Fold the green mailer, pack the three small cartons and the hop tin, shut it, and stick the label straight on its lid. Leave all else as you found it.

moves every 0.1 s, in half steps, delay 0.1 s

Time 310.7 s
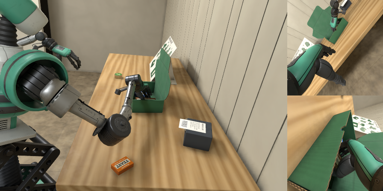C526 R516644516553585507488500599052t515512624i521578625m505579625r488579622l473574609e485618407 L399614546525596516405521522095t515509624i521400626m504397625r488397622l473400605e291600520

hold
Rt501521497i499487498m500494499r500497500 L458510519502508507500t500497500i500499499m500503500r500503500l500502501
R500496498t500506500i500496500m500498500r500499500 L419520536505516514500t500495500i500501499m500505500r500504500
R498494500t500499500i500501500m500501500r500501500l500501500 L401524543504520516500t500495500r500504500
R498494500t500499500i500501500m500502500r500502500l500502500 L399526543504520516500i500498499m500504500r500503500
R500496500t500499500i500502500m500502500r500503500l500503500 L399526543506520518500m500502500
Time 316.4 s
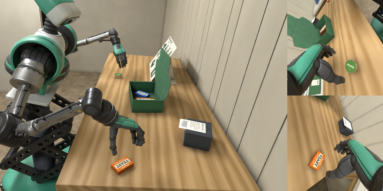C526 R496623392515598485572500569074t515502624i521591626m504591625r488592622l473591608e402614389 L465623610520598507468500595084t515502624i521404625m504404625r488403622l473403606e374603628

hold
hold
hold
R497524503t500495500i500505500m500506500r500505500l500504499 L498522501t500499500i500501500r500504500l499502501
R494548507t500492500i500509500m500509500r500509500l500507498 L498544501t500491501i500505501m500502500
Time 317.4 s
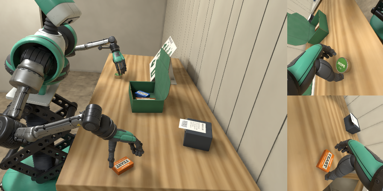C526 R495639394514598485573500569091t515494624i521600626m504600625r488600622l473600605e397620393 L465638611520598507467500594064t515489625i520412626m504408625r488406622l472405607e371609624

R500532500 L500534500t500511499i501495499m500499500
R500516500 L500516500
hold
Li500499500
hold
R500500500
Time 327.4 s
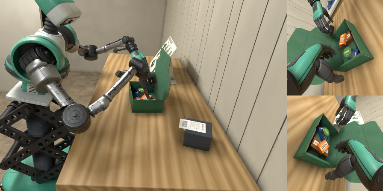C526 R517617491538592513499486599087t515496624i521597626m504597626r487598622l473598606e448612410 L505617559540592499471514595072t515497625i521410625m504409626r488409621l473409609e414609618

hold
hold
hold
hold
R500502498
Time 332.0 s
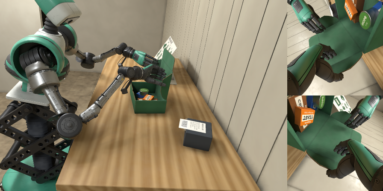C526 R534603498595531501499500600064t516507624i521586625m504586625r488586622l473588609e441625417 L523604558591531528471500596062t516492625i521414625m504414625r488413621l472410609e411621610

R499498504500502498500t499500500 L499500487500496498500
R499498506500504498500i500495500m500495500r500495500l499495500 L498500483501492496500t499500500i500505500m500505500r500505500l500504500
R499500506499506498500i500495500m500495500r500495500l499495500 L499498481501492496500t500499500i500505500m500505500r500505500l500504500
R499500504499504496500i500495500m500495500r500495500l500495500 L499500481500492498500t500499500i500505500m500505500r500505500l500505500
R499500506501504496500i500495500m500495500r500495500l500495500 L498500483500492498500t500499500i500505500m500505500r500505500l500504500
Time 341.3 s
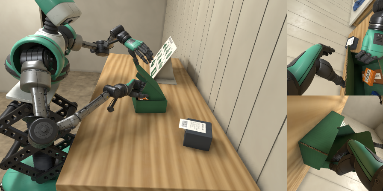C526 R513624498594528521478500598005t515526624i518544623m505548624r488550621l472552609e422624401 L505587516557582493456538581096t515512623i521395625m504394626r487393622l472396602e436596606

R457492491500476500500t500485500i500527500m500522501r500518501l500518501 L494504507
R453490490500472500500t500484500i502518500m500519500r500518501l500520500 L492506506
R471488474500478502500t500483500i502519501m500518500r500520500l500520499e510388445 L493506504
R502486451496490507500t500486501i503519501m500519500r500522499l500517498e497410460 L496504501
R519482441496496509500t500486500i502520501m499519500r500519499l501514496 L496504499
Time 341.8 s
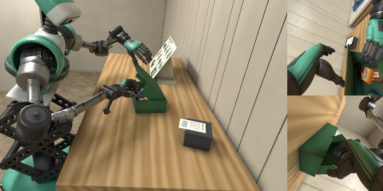C526 R504621494587529539460500591066t515502624i519583625m505583625r488582622l472586609e423597385 L504588518557582493456538581096t514511623i521395625m504394626r487393622l472396602e435597608

R527476431495496511500t500488499i501515500m499519500r500519500l501512495 L496504499t502502500
R531474417494494515500i501510499m500514499r500511500l500512494 L494506499
R535472426493496519500i500507498r500507500l499507497 L492510500498502500500t503502500
R540476454490502522500m500503500r500504500l499504498 L486518499496502501500t503502500
R546480474487506526500 L482524500494504500500
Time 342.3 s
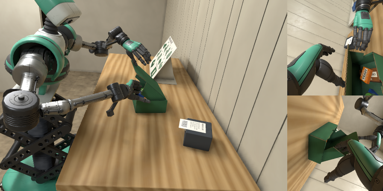C526 R510616477582541540456499590096t515488623i521603625m504606625r488604622l472604603e420589382 L503590517557582493456538582096t514512623i521395625m504394626r487393622l472396602e434598609

R548482481486508530500i500501500 L480526499494504500500
R561478480485512537500 L476534498494504500500t503502500
R578474476481516545500 L470544497491506502500
R581476499484516548500 L468546496489508501500
R570484542493514544500 L473544500489508501500
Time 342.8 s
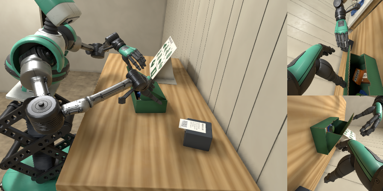C526 R527611469565572525466499594096t515488623i521606624m504607625r488607622l472605602e443597396 L495599516556581484460543581096t515513623i521395625m504394626r487393622l472396602e425605613

R559490577501512537500 L481544501491506502500
R556494588503510536500e587486598 L484542500491506502500
R552498591504508532500 L485540501492504500500t502501500
R547504592508506527500 L485538501494504500500
R537518592510502519500 L488534499496504501500t501500500
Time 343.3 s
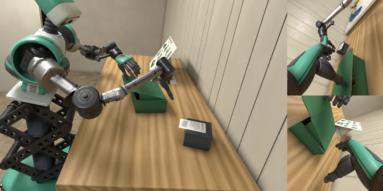C526 R542611490538590521476488596096t515488623i521606624m504607625r488607622l472605602e465594422 L491610516554580475464549579096t516513623i521395625m504394626r487393622l472396602e415610617

R524530593512498511500 L492528500496504501500
R516538593515496506500 L496524501496504501500
R514542592516494504500 L496522501496504501500
R514548586514496503500 L498522501494504500500
R514558576510496502500 L500520502494504500500
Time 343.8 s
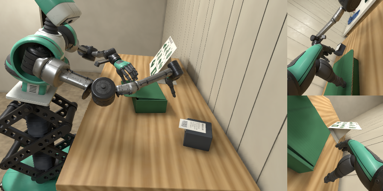C526 R547618512528591531475476594096t515488623i521606624m504607625r488607622l472605602e470595440 L489617516553580471466551579096t515513623i521395625m504394626r487393622l472396602e412611618

R516572560508498502500 L500518502491506502500
R518584546 L500514502489508501500
R506570526 L499516504489510503500
R484534508 L501520504487514503500t501499501
R476508496 L506524508484516504500
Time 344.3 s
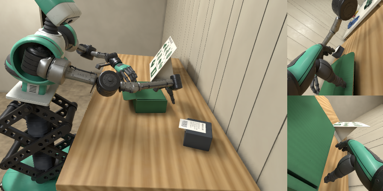C526 R550636527525590536474470592096t515488623i521606624m504607625r488607622l472605602e471596458 L488621516549578461470557577096t515513623i521395625m504394626r487393622l472396602e409609621

L514522510483514504500
L522522512482514506500e496522491
R502502500 L524522510480516505500e492556473
L521520507481518503500e491570463
L517518504485512501500e492558465
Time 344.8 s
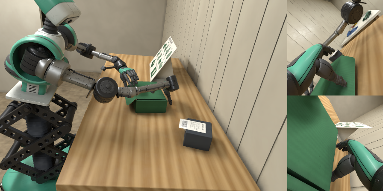C526 R546637527526590536474471592096t515488623i521606624m504607625r488607622l472605602e469601453 L491625519538573443478567571096t518511623i521395625m504394626r487393622l472396602e408612619

L508508500492506500500t497501500
Ri501500500 L487498495495508505500
L462488487493516513500t495501499
L447472481493526519500t496501499
L450454479492534525500
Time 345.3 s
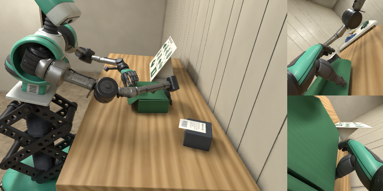C526 R547637526525590536474471592096t515488623i521606624m504607625r488607622l472605602e469601453 L487625517526571435480570568096t515511623i521395625m504394626r487393622l472396602e407615617

L461444482492532523500
R498500500t500501500 L476448488495528519500t501500501
L487464493497520514500
hold
hold
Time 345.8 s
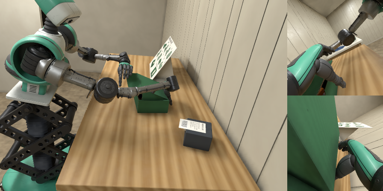C526 R547637526525590536474471592096t515489623i521606624m504607625r488607622l472605602e469601453 L478613514498570428485571569096t515513623i521395625m504394626r487393622l472396602e414613615

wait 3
Rt501500500
hold
Rt501502500
Rt501503500
L500498500
Rt500502501 L506492501500502502500
R500500498 L516482502499508506500e527490492
R502500499 L522476503498510510500
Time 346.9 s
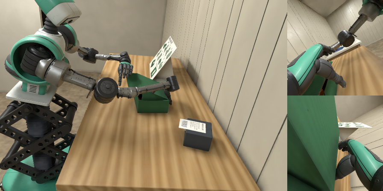C526 R547637526525590536474470592096t516492623i521606624m504607625r488607622l472605602e469601453 L479613514498570428485571569096t515512623i521395625m504394626r487393622l472396602e415613615

R502500499i501500499 L524474504498510510500
R502498499t500498500 L522484503498508508500
Rt500495499i500501500 L518494502
Ri499499501 L516512502500500500500
Ri499499501 L514524503500498498500
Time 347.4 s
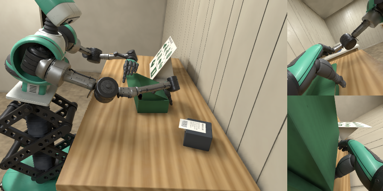C526 R547637526525590536474470592096t516490624i522606623m504607625r488607622l472605602e469601453 L484608515487568427485571569096t515512623i521395625m504394626r487393622l472396602e422612611

Rt500499500 L517530504501494496500
L521528505502490492500t498501500
Ri501500500 L527524507502484490500
L531520508502478490500t494501500
L533512508502474490500t492501499
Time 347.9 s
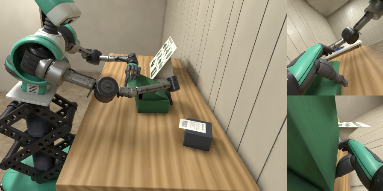C526 R547637526525590536475470592096t515487623i519605624m504607625r488607622l472605602e469600453 L489615516495569428483571569096t521512623i521395625m504394626r487393622l472396602e421614610

Ri503501500 L535504509501472494500t490501499
Ri503502500 L537500509501472496500t489501499
Ri504503499 L536500511500472498500t489501499e493488513
L536500511500472502500e497484514
L537498509501474504500t492500499
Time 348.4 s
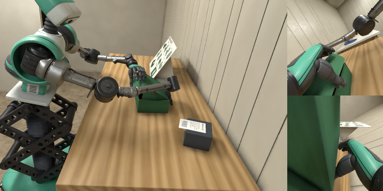C526 R548637526525590536475470592096t515488623i520605624m504607625r488607622l472605602e469600453 L499617518517570431466570563096t515513623i521395625m504394626r487393622l472396602e417612614

Ri504503499 L537500507506476508500
L542506506511476513500m497502500
L538514503520476517500m494506501
L533522500530474522500m490511503
Rt506499500i504504499 L529532499535474525500m485515506r500502500
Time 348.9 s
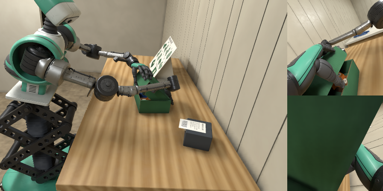C526 R547637526525590536474471592096t510488623i521605625m504607625r488607622l472605602e470599455 L506615518524577440450562560096t512512623i523394624m518381620r487391622l472396602e423601617

Rt509499501 L531538501538474528500t498500500i497501500m482517507
Ri502504499 L535542507542474529500t498500500m479522508
L539548510544474531500t498500500m475523508
R506506500500500502500t517498502 L509504498500500502500t497498500i493503501m473530508r500503500l500501501
R511510499500502502500t521498502i500501500 L507506504490502498500i492502501m472530508
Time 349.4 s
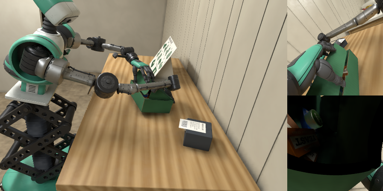C526 R546635526524590537471470591096t500490621i523607624m504607625r488607622l472605602e470596458 L506615515522589461439544566096t513511623i526397625m523383620r487394622l472396602e428593616

R511514499t521498501i499500500 Lt498497501i494499499m477531504
Rt519499500i498499500 Lm493519500
Rt517498500 Lt497496501i493498499m496516500r502499500
Rt516497499i499499500 L511510507t497495501m498513500r502498500
Rt513497499 L513512507505496505500i492496499m500509500r502498500
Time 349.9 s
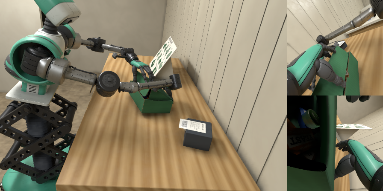C526 R548635526523590536471472591096t517489623i522606624m504607625r488607622l472605602e471595458 L506614514523586455442549564094t515512623i524400626m495406626r484397622l472398604e428594616

Rt512498499 Lt497495501i492495498m501507500
Rt511498499 Li491495498m502506500r501499500
Rt510498499 Lt496496501i490494498m502504500
R501514496 L515516508t496495501m503503500
R497514495t508498499 L517520508i489494497m504501500
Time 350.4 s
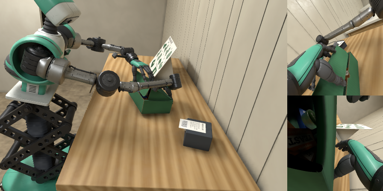C526 R547635527523591535470472591096t519488623i522606624m504607625r488607622l472605602e471596458 L506614515523587456442549565093t515510624i524398626m495404626r483395622l472398604e428593616

R495514495t508498499 L517522508m504501500
R496514493 L519524507i488495497m505500500
R496514493t510498500 L521526507t497497500m505500500r502501500
R496514493t509498500 L522528510m505500501
R495514495t511498500 L524530512i485497498m504500501r502501500
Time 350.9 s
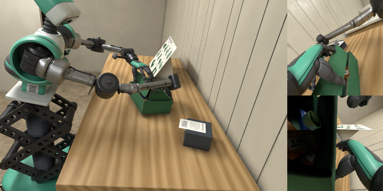C526 R546635526523590536470472591096t509488623i522606624m504607625r488607622l472605602e470598455 L506615515524586455443550565094t515507624i527396625m499400625r485395622l472398604e428594616

R495514495 L528530511i484497498r502500500
Rt517498501 L528530511t498499500i482499498m504501501
Rt518499501 Li480501498m505503501
Li478502499
R501514496 Li476503499m504504501
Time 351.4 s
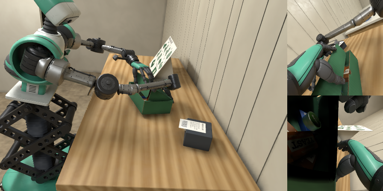C526 R545635526523590536469471591096t506487622i522606624m504607625r488607622l472605602e470598455 L507616515524585454444551566095t515505624i531394624m503395625r487396622l472398604e428595616

Rt516500501 Lt498500499i474504499
Rt518499501 L518522509506496510500
Rt517499501 L513518507504502507500i473505499
Rt516499500 L507514504502508507500t497499500i474505499
Rt515499500 L503508503501510504500i474505499m503505501e505498497
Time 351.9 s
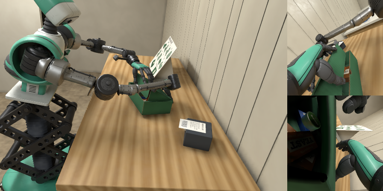C526 R545635526523590536469471591096t509489623i522606624m504607625r488607622l472605602e470598454 L506617514522585452447551568095t517506624i531396625m504395625r487396622l472398604e428596615

R501516494 L502504507496504499500i477505499m503505501
R504514491t510497499 L505504514487496493500i481504498m503506501
R507514487t509496499 L506504518482492489500i484502498
R507514487t506496499i500499501 L506504518480490489500i486498497
R505514487t503497499 L508508516485484492500i490497497
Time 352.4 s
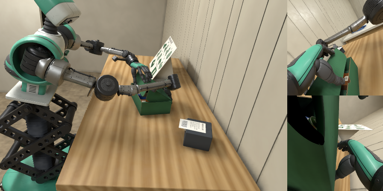C526 R546636525523591536471471591096t516490623i520607623m504607625r488607622l472605602e470599453 L505615515527577442455563564091t515505624i514402626m505397626r487396622l472398604e422601617

R505512487t501498499 L511512513494476499500i492496497m501501500
R505506489 L505510505498476500500i506495499m501498499e491482512
R504502491t501499501 L500506502500478498500i509494499e485516501
R504502493t500500501 L500508502500478500500t497500500i509495499m501498500
Rt497500501 L503508503500476500500
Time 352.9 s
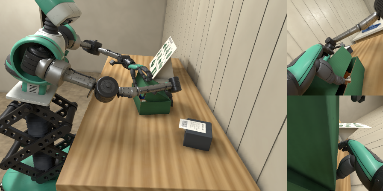C526 R547637522524590536472471591096t517487622i521606624m504607625r488607622l472605602e470599452 L506617517538574445447567553090t515504624i517401626m503397625r487396622l472398604e419601619

R500502498t499501500 L505508503502478500500t498500500i502496499
Ri500501500 L503510503503480503500i500496499m501500500
L503510503503482503500t498500500
L501506502504488501500
L501504502
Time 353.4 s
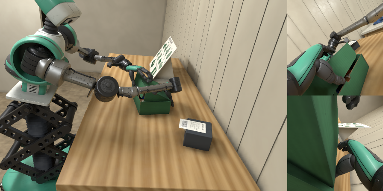C526 R548637521524590536472471591096t514487622i521605625m504607625r488607622l472605602e470599452 L507619518546576455436564542093t516505624i521397625m504396625r487396622l472398604e415616612

Rt502501501
hold
hold
Rt502500500 Lt496501500
hold
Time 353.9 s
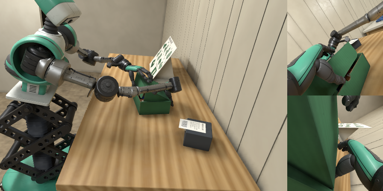C526 R547637522523590536472471591096t515489623i521605625m504607625r488607622l472605602e470599453 L507619518547576456435564542092t517504624i521397625m504396625r487396622l472398604e415616612

Rt502499500 L502502500500500500500t496501499
Rt501498499 L504504501503502505500
Rt501497499 L505506503508506510500
L509506506513508514500t496500500
L508508508513508515500
